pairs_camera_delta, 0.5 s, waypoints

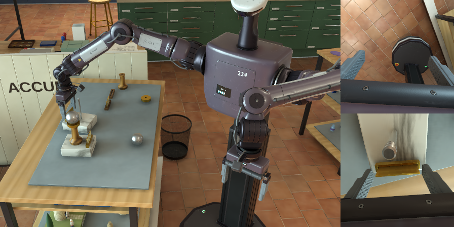R -489 -11 1749, -2 84 54, -25 52 -82, 84. L 215 217 1071, -1 84 54, -80 -33 49, 110. Base. Camera 1031, 2 -84 -54

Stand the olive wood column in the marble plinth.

R: position x=+8 y=-55 z=-22 rotation rx=+0.0 ry=+0.3 rz=+0.1 grip=-18 | L: position x=+0 y=+0 z=+0 rotation rx=+0.0 ry=-0.1 rz=+0.1 | base forward=+0 left=+0 turn_left=+0.0
